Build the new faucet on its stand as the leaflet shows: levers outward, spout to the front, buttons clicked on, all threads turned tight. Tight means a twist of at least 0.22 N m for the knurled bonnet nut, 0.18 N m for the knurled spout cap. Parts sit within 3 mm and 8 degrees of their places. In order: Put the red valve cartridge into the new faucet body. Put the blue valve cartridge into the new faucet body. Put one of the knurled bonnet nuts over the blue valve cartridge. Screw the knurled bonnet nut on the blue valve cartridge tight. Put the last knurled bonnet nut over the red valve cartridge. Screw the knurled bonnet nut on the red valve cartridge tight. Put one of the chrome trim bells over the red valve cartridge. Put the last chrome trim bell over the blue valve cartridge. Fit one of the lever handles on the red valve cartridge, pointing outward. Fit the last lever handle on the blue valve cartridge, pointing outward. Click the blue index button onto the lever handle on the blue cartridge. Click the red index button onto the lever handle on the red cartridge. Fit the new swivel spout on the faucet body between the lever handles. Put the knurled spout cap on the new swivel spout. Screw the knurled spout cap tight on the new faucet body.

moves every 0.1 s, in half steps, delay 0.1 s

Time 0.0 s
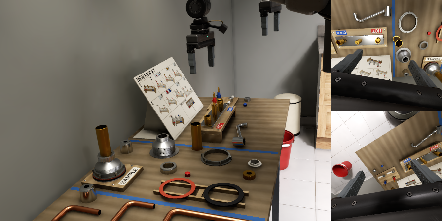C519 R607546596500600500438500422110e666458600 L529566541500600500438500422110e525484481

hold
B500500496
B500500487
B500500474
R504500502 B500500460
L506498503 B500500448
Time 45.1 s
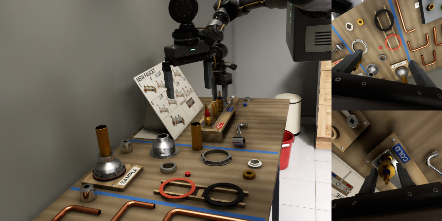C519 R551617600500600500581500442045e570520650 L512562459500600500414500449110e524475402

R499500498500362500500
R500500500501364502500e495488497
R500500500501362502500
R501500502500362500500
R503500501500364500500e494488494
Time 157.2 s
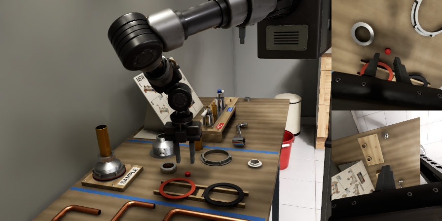C519 R587561641500600500593500462000e638473669 L506627481500600500598500479034e483523435

L502550499
L502542499
L502532499
L500520500
L500512500
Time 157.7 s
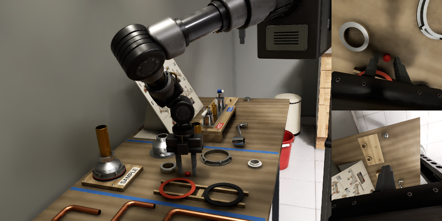C519 R587561641500600500593500462000e638473669 L506637481500600499598500479034e484529437

hold
L500502500
hold
L500500500500500500466
hold
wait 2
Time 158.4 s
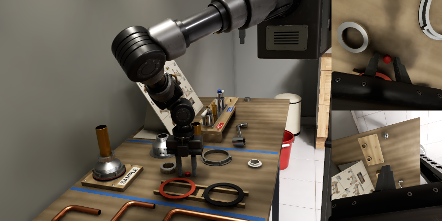C519 R587561641500600500593500462000e638473669 L506637481500600500598500479031e484529437

hold
hold
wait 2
L502482499
L502458503
L508426519
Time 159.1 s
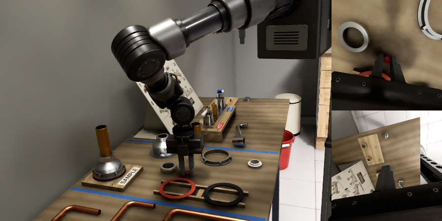C519 R587561641500600500593500462000e638473669 L506635481500600500598500479017e484529436

L515408542e474456538
L527410573e459460593
L536424599e451466642
L542440619
L546448627
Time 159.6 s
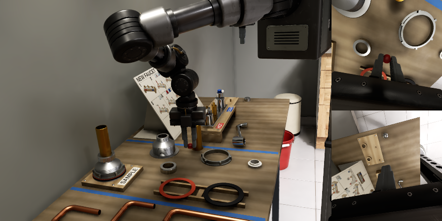C519 R587561641500600500593500462000e638473669 L512615499500600500598500479017e475519458

L547452628
L547452626
L547452626e521456666
L546452627e531434661
L546452627e546426650
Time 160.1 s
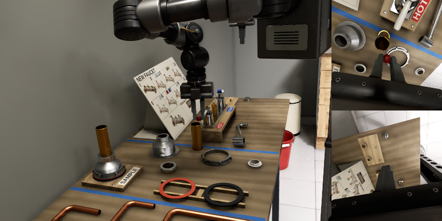C519 R587561641500600500593500462000e638474669 L523604529500600499598500479017e477509500

L545454622e549436624
L541462608e544456595
L532478584
L518498549
L507518522
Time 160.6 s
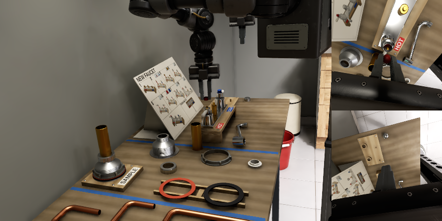C519 R587562642500600500593500462000e637473669 L532597552500600499598500479017e487500523

L501522504
L497516500
L500508497
hold
hold
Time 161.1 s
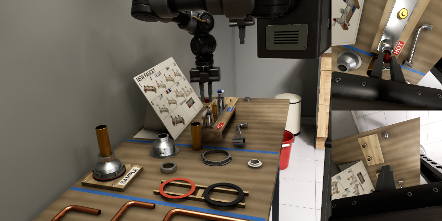C519 R587562641500600500593500462000e637473669 L532600552500600500598500479017e487503523

hold
hold
L497512500
L496522498
L497528500
L497524500
